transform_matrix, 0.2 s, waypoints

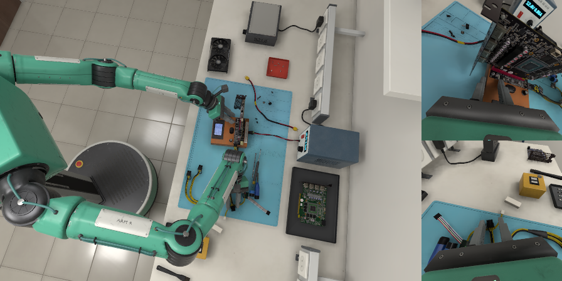R 536 -550 37, -43 -64 -63, -89 43 17, 30. L 750 -243 43, 44 -60 -67, -59 -75 30, 28. Camera 446 -531 1116, 15 23 -96, 83 -56 0
right matrix: -0.160 -0.887 -0.433 0.536 -0.637 0.428 -0.641 -0.550 0.754 0.173 -0.634 0.037; gripper: 0.030
left matrix: 0.681 -0.586 0.439 0.750 -0.260 -0.754 -0.603 -0.243 0.685 0.297 -0.666 0.043; gripper: 0.028

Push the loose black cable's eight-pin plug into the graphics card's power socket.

right matrix: -0.152 -0.900 -0.410 0.538 -0.620 0.410 -0.669 -0.554 0.770 0.152 -0.620 0.027
left matrix: 0.684 -0.585 0.435 0.750 -0.269 -0.757 -0.595 -0.242 0.678 0.290 -0.675 0.037
